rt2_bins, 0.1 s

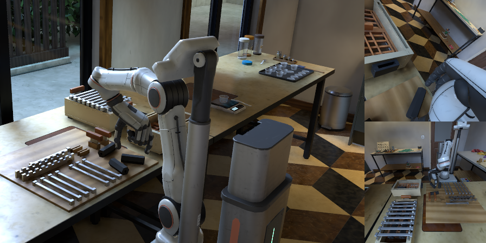R 452 -246 75, 4 3 -100, -88 -47 -5, 61, tips 21 10 177, 21 123 178, 9 62 106, -14 57 94, -30 56 84. Base. Camera -575 1062 867, 49 -79 -38, -83 -55 8

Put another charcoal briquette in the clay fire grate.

0 128 127 121 128 128 128 135 128 127 128 128 129 128 128 128 128 128 128 128 128 128 128 128 128 128
